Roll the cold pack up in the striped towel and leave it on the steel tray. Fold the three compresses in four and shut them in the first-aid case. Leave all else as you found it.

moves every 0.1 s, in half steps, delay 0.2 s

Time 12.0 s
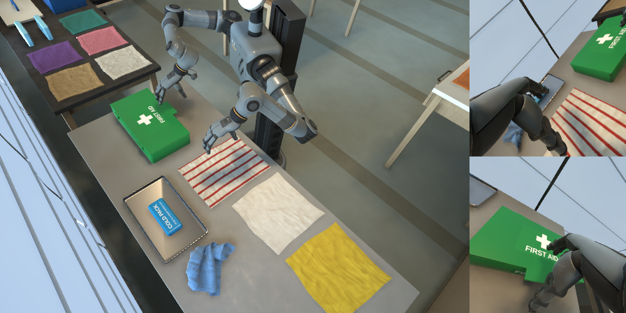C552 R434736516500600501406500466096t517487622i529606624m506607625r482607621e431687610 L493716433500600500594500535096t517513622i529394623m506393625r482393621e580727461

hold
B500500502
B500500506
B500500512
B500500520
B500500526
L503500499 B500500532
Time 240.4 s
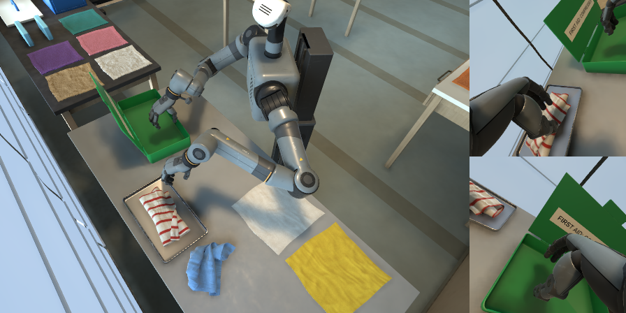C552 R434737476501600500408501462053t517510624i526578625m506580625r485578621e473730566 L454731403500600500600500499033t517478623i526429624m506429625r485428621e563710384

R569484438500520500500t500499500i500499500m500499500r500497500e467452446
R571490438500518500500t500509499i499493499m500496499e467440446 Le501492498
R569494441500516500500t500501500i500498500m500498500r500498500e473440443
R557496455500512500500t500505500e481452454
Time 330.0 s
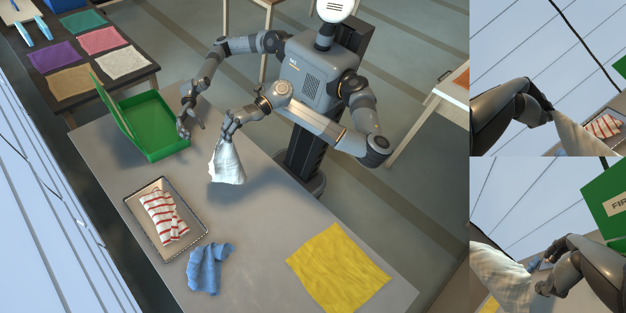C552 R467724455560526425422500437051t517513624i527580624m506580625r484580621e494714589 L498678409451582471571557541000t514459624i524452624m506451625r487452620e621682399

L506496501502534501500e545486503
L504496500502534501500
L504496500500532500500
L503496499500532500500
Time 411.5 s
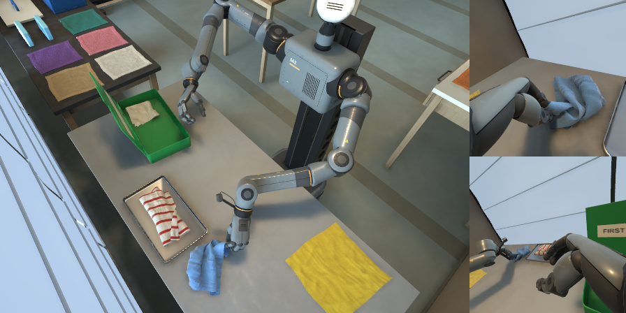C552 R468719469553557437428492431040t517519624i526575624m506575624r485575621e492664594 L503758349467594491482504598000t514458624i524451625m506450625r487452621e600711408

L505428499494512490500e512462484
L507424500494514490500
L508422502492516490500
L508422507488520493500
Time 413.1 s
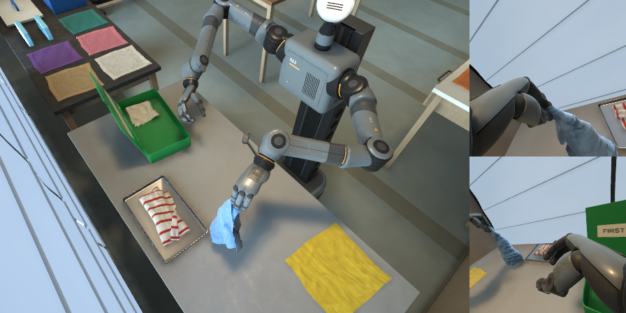C552 R468719469553557437428492431040t517519624i526575624m506575624r485575621e492663594 L508697359473592473548537580000t513458623i524452624m506449626r487452621e622686399

L507468527495530504500
L506468529497530505500
L505472531497530505500
L504472533497532505500
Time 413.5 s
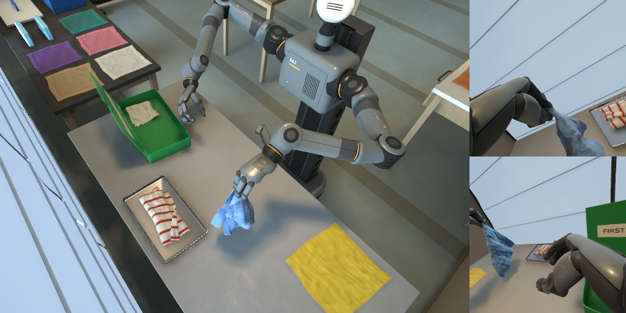C552 R468719469553557437428492431040t517519624i526575624m506575624r485575621e492664594 L510690366465590476563542566000t513458623i523453624m506449626r487452621e630683399

L503472534497532505500
L504474537495530504500
L503474539495530504500
L502476540497530505500
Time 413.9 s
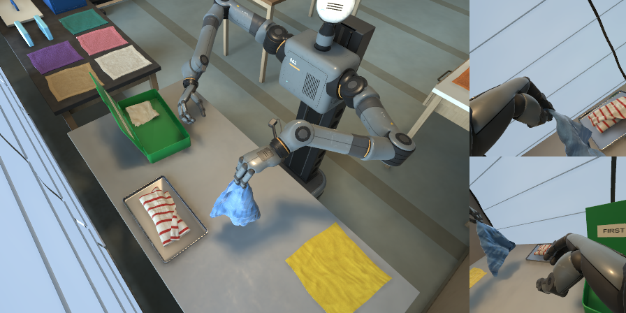C552 R468719469553557437428492431040t517519624i526575624m506575624r485575621e492664594 L510684373457588483574546548000t512457623i523453624m506449626r487452621e636680400

L501478542497530505500
L502482543497530505500e519480507
L501482545497530505500
L500484547494530506500
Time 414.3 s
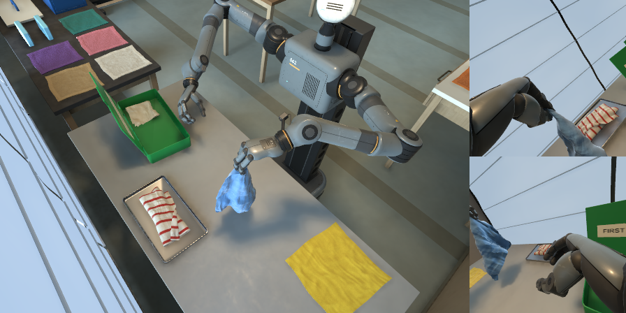C552 R468719469553557437428492431040t517519624i526575624m506575624r485575621e492664594 L510679383450586491581550529000t512457623i523454624m506448626r487452621e640676401

L499486548494532506500
L499488546497530505500
L499488546498528503500
L497492545496526502500
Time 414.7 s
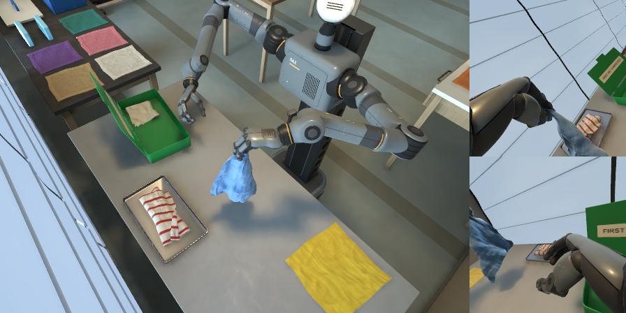C552 R468719469553557437428492431040t517519624i526575624m506575624r485575621e492664594 L510675393445584499583554508000t512457623i523454623m506448626r487452621e642674402

L497494540496524502500
L499498534498520503500
L499498530498518503500
L499500525499514502500
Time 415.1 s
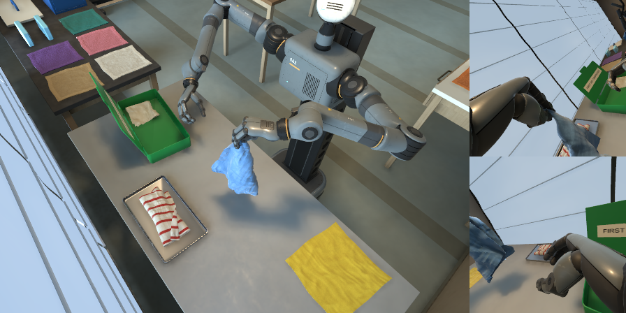C552 R468719469553557437428492431040t517519624i526575624m506575624r485575621e492664594 L509674402444583507582556492000t512457623i523454623m506448626r487452621e641675402

L501498519499510502500
L500500512499508502500
L500500507
L500500504500502500500
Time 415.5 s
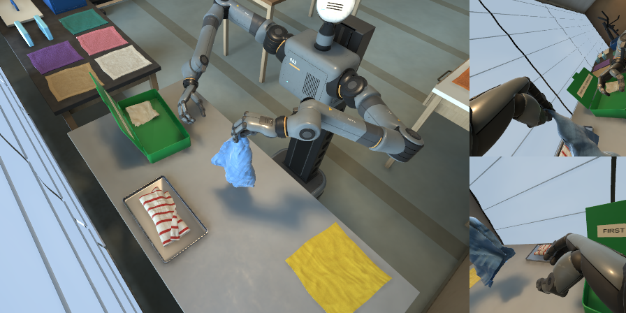C552 R468719469553557437428492431040t517519624i526575624m506575624r485575621e492664594 L509674407444582511580557485000t512457623i523454623m506448626r487452621e640677401

hold
hold
hold
hold
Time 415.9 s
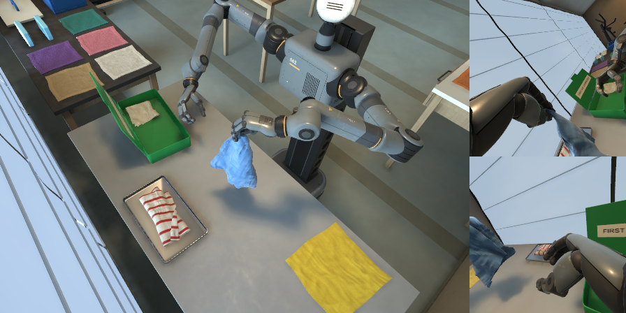C552 R468719469553557437428492431040t517519624i526575624m506575624r485575621e492664594 L509674407444582511580557484000t512457623i523454623m506448626r487452621e639677401

hold
hold
hold
hold
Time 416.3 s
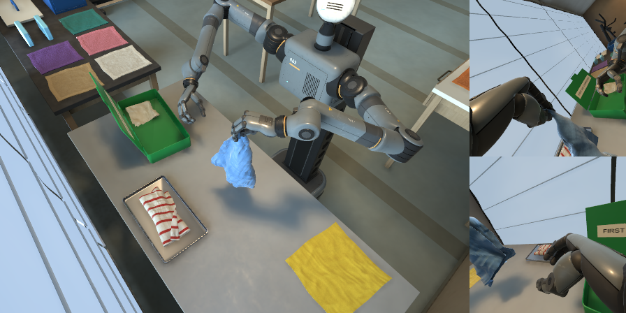C552 R468719469553557437428492431040t517519624i526575624m506575624r485575621e492664594 L509674407444582511580557484000t512457623i523454623m506448626r487452621e639677401

hold
hold
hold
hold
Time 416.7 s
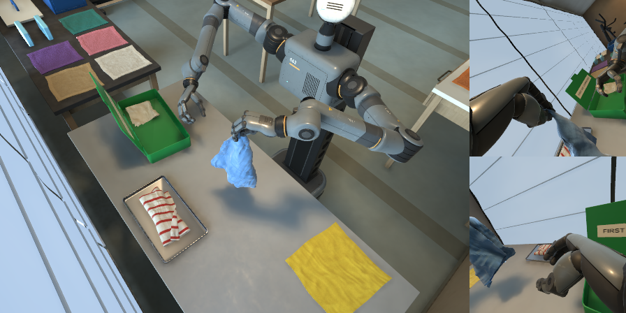C552 R468719469553557437428492431040t517519624i526575624m506575624r485575621e492664594 L509674407444582511580557484000t512457623i523454623m506448626r487452621e639677401

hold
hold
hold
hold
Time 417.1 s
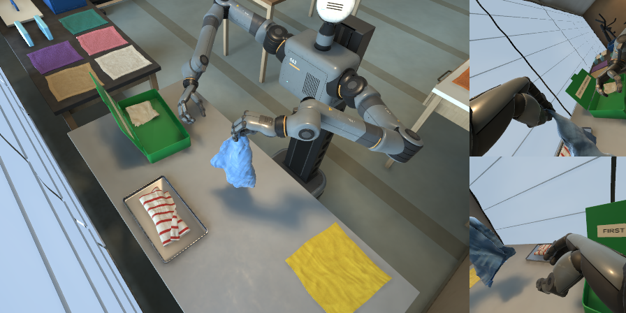C552 R468719469553557437428492431040t517519624i526575624m506575624r485575621e492664594 L509674407444582511580557484000t512457623i523454623m506448626r487452621e639677401

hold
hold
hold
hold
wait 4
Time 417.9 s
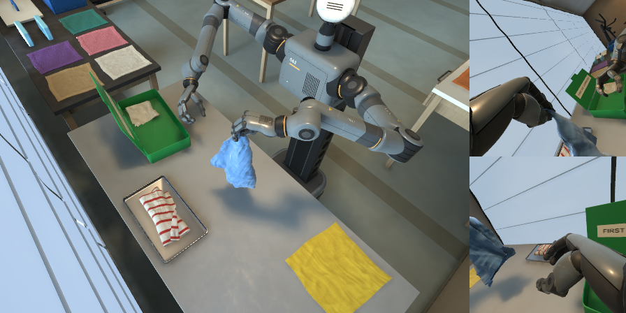C552 R468719469553557437428492431040t517519624i526575624m506575624r485575621e492664594 L509674407444582511580557484000t512457623i523454623m506448627r487452621e639677401

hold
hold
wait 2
R500500496498498499500t500504500i500497500m500497500r500497500
R503500490498498496500t500506500i500496500m500495500r500495500
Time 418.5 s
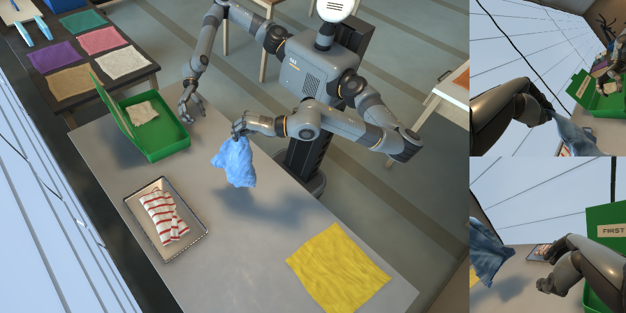C552 R468719469553557437428492431040t517519624i526575624m506575624r485575621e492664594 L509674407444582511580557484000t512457623i523454623m506448627r487452621e639677401

R505500480495498493500i500496500e489520491
R508500470493498491500t499500500i500499500m500499500r500496500e485530489
R511502465491498488500t500507499i500496500m500499500e482534483
R512502460489496487500t500501500i500499500m500498500e482538480
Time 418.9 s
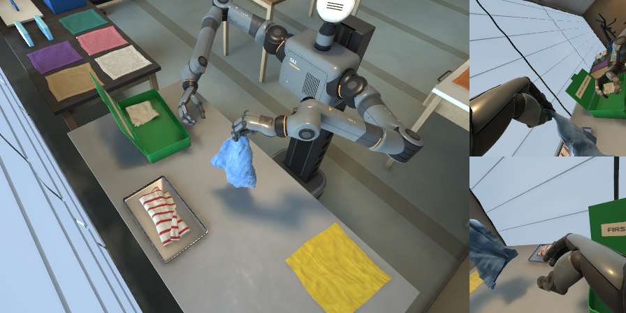C552 R470719464557552436429493430032t517523624i526571624m506571624r485570621e490668592 L509674407444582511580557484000t512457623i523454623m506448627r487452621e639677401

R513502459489496487500t501505499i500498500m500498500e481544477
R513502459492496486500t501512497i499493499m500495499e482546475
R513502459492498486500t500498500i500499500m500499500e485548478 L500500500
R513502459489498487500m500501500
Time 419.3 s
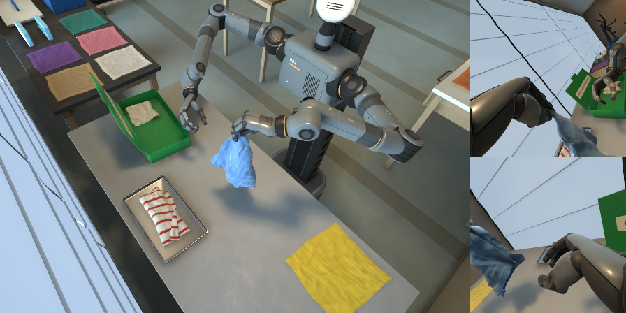C552 R472719456563542435430495429022t517530622i525568624m506568624r485569621e486677586 L509674407444582511580557484000t512457623i523454623m506448626r487452621e639677401

R511500458489496487500t499492502m500502501
R513500459490496485500e490552469
R514502457490496485500i500501500e494558471
R513504459489498487500e497558470
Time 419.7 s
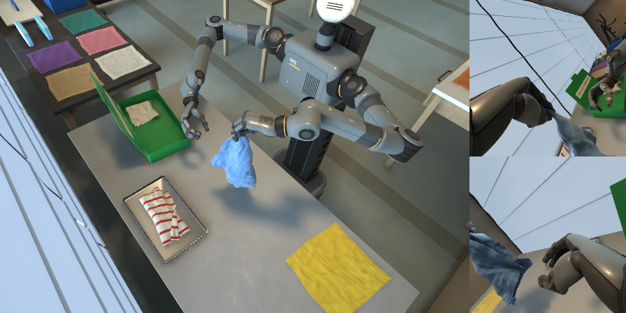C552 R476719446570528434432498427028t517525624i525568624m506569625r485569621e483688580 L509674407444582511580557484000t512457623i523454623m506448627r487452621e639677401

R513502459489498487500e499554467
R513502459490498485500e501552466
R513500461491496488500e504552465
R511502469492498490500e506544474
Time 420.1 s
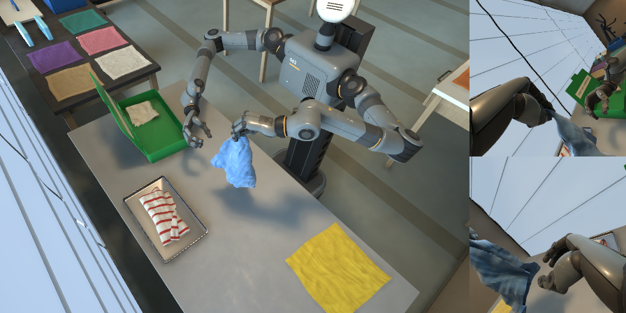C552 R478719438573517434433499426028t517525624i526569624m506569625r485569621e483700573 L509674407444582511580557484000t512457623i523454623m506448626r487452621e639677401

R508500479495498493500e505530480
R504500486498500496500e504518486
R501500494499500497500
hold
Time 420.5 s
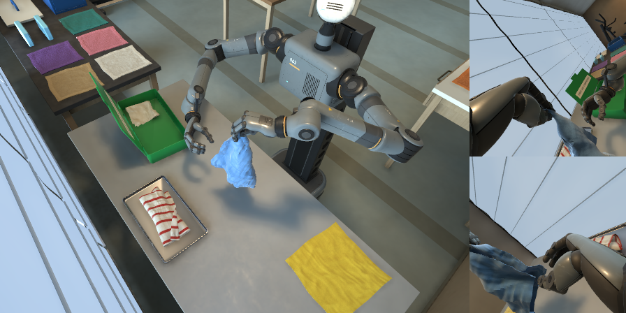C552 R480719432575510434434499425028t517525624i526569624m506569625r485569621e484707568 L509674407444582511580557484000t512457623i523454623m506448626r487452621e639677401

hold
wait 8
R504500498t500504500i500496500m500496500r500496500
R506500494500498500500t501509498i500497499m500497499
R511502490500496500500t500502500i500499500m500498500r500498500
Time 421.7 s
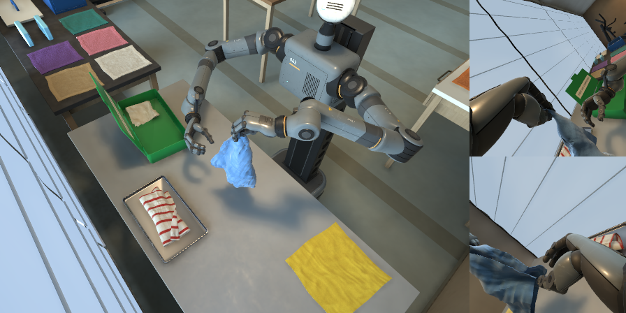C552 R480719432575510435434500425028t517525624i526569624m506569625r485569621e484707568 L509674407444582511580557484000t512457623i523454623m506448626r487452621e639677401

R514504485500494500500t500503499i500499500m500499499r500499500
R517504482498494499500t501511497i499494499m500496499
R518502481498494499500t500498500i500501500m500500501
R518504481500492500500t500506499i500498500m500498500
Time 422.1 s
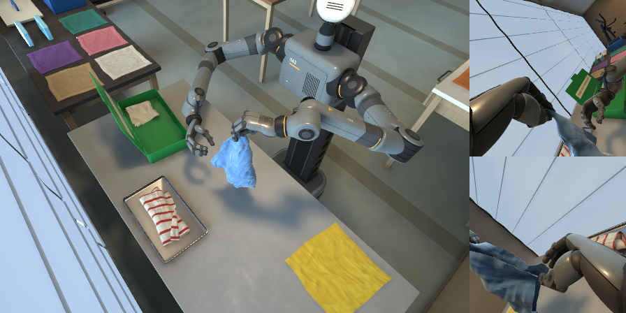C552 R483720429577509438437500422017t517532622i525565624m506565624r486566621e484709564 L509674407444582511580557484000t512457623i523454623m506448626r487452621e639677401

R520502482500492500500t499493502i500502501m500501501
R520502482500494500500
R520504482500494500500m500501500
R520504482500494500500
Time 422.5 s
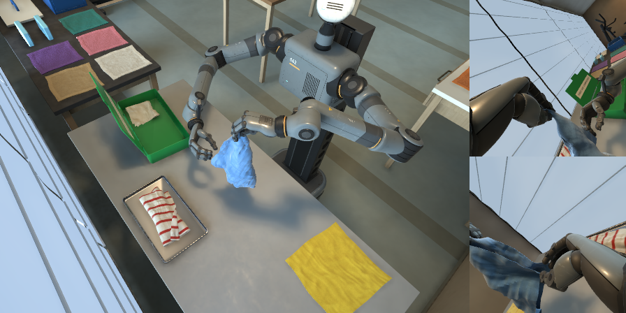C552 R487720425581509442442500419018t517531623i525565624m506565625r486565621e484711560 L509674407444582511580557484000t512457623i523454623m506448626r487452621e639677401

R519502483
R522500483500498500500
R522500483
R520500486500498500500e498494487
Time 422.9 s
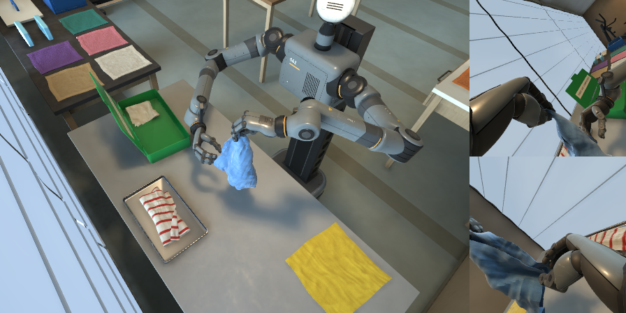C552 R491721422582509444444500417020t517529623i525565624m506565624r486565621e485712556 L509674407444582511580557484000t512457623i523454623m506448626r487452621e639677401

R519502488e497494489
R513500489
R509500493
hold
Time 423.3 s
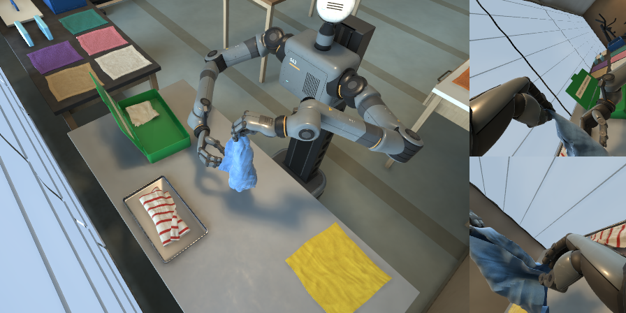C552 R496721418583509445445500417020t517529623i525565624m506565624r486565621e484711553 L509674407444582511580557484000t512457623i523454623m506448627r487452621e639677401

hold
hold
hold
hold
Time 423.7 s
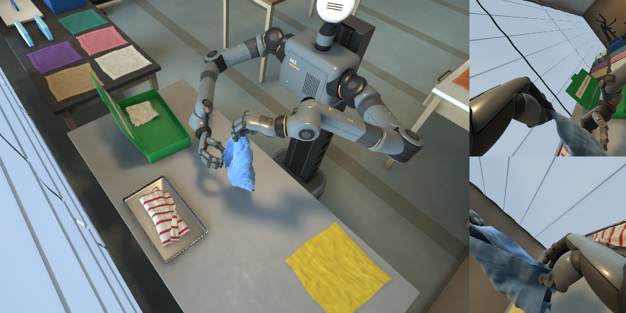C552 R496721418583509445445500416020t517529623i525565624m506565624r486565621e484711553 L509674407444582511580557484000t512457623i523454623m506448626r487452621e639677401

hold
hold
hold
hold
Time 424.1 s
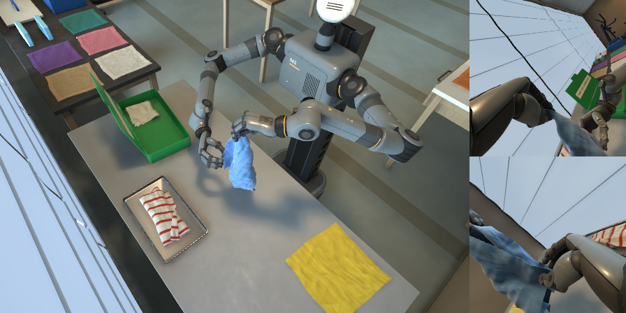C552 R496721418583509445445500417020t517529623i525565624m506565624r486565621e484711553 L509674407444582511580557484000t512457623i523454623m506448626r487452621e639677401

R500500500
hold
hold
hold
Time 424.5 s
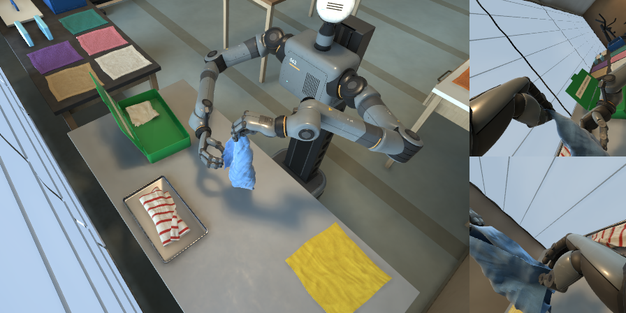C552 R496721418583509445445500417020t517529623i525565624m506565624r486565621e484711553 L509674407444582511580557484000t512457623i523454623m506448626r487452621e639677401

hold
hold
hold
hold
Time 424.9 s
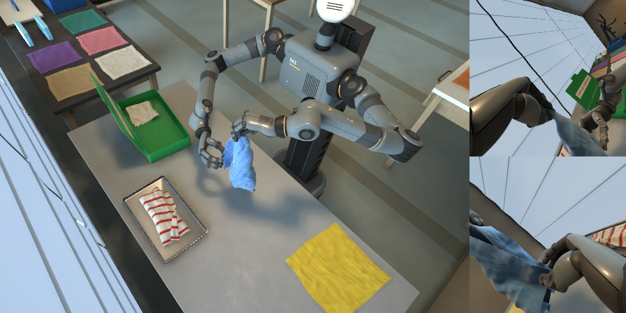C552 R496721418583509445445500417020t517529623i525565624m506565624r486565621e484711553 L509674407444582511580557484000t512457623i523454623m506448626r487452621e639677401

hold
hold
hold
hold
hold
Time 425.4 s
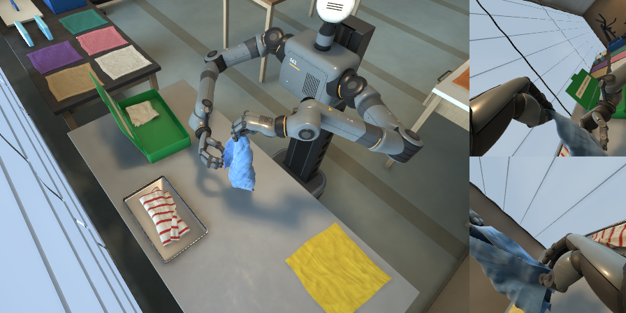C552 R496721418583509445445500417020t517529623i525565624m506565624r486565621e484711553 L509674407444582511580557484000t512457623i523454623m506448627r487452621e639677401

hold
hold
hold
hold
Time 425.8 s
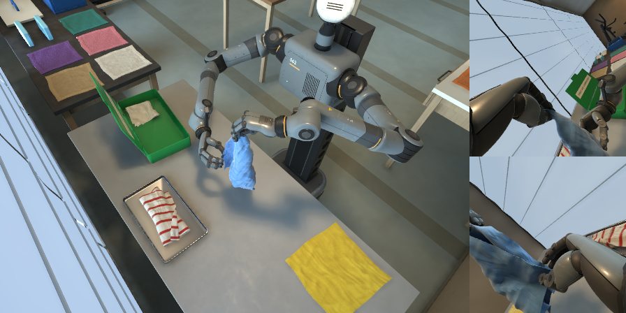C552 R496721418583509445445500417020t517529623i525565624m506565624r486565621e484711553 L509674407444582511580557484000t512457623i523454623m506448626r487452621e639677401

R501498498t500504500i500497500m500496500r500496500
R502496497t500505500i500496500m500495500r500495500
Ri500496500r500495500
Rt500504500i500495500m500495500r500495500
Rt500504500i500495500m500495500r500495500
Rt500504500i500495500m500495500r500495500
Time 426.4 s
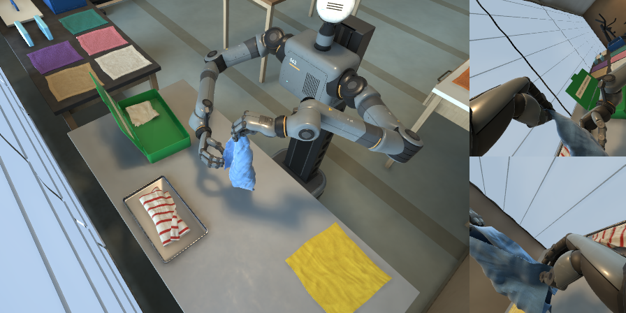C552 R496721417583509445445500416009t517534624i525560625m506559625r486559621e484711552 L509674407444582511580557484000t512457623i523454623m506448627r487452621e639677401

Rt500504500i500495500m500495500r500495500
Rt500504500i500495500m500495500r500495500
Rt500504500i499495500m500495500r500495500
Rt500505500i499494500m500495500r500494500
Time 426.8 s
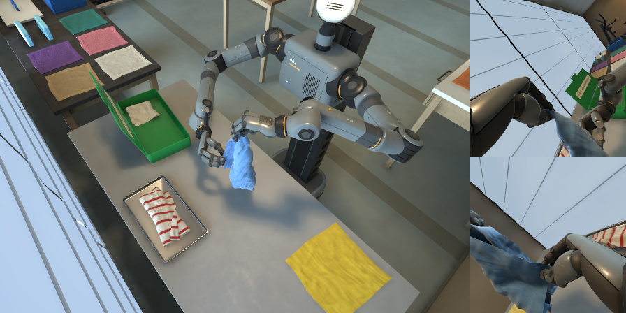C552 R496721417583509445445500416000t517538624i524554625m506554625r487554621e484711552 L509674407444582511580557484000t512457623i523454623m506448626r487452621e639677401

Rt500505500i499494499m500495500
Rt500507499
Rt501511497i499493498m500496498
Rt503526489i499485494m500491495
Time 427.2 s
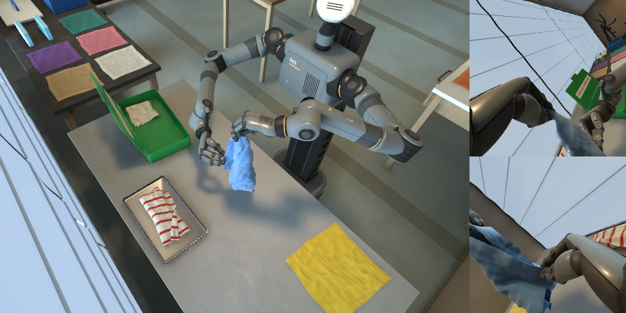C552 R496721418583509445445500417000t516538625i524551625m506551626r487548621e484711552 L509674407444582511580557484000t512457623i523454623m506448626r487452621e639677401

Rt506539480i498478489m500487492
Rt507541477i498476487m500486492
hold
Rt507539478i498477488
hold
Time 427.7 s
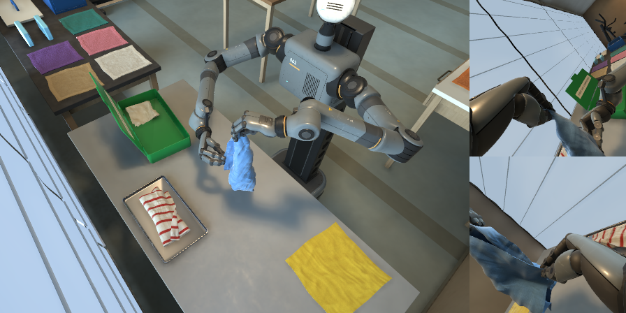C552 R496721418583509445445500417000t516541624i524549625m506550626r487548621e484711552 L509674407444582511580557484000t512457623i523454623m506448626r487452621e639677401

hold
hold
hold
hold
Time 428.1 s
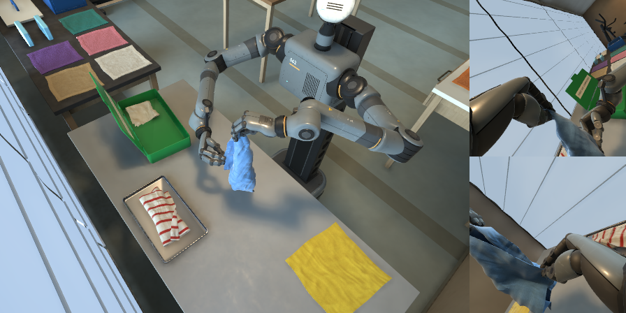C552 R496721418583509445445500417000t516541624i524549625m506550626r487548621e484711552 L509674407444582511580557484000t512457623i523454623m506448626r487452621e639677401

hold
Re504512500
Re513530501
R502500501e521542500
Re524548498
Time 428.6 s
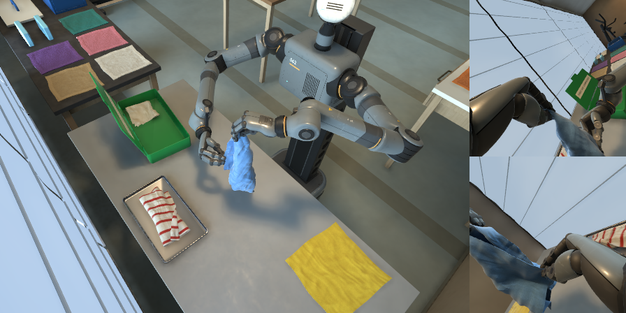C552 R496721417583509445445500416000t516541624i524549625m506550626r487548621e485714552 L509674407444582511580557484000t512457623i523454623m506448626r487452621e639677401

Re528552496
Re533552491
Re530544492
R501498503
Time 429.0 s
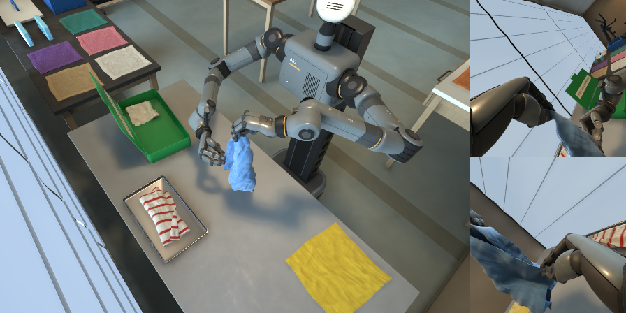C552 R496720418583509445445500416000t516541624i524549625m506550626r487548621e491724551 L509674407444582511580557484000t512457623i523454623m506448626r487452621e639677401

R499496506502500504500e505508503 L502502501500498500500
R497494510503502506500e497496510 L503502499499496497500
R496490511504504509500 L503504499499494497500
R494486515505504515500 L503504499499492497500
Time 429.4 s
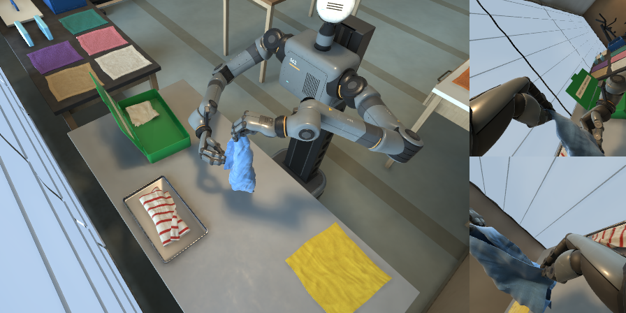C552 R496720418583511445445500417000t516541624i524549625m506550626r487548621e493727552 L509674407444582511581557485000t512457623i523454623m506448627r487452621e640677401

R493486519508504518500 L505506499499490497500
R492484521509506519500 L505508499499488497500
R491482523510508522500 L505508499500486496500
R492480525509508524500 L505508499500486496500
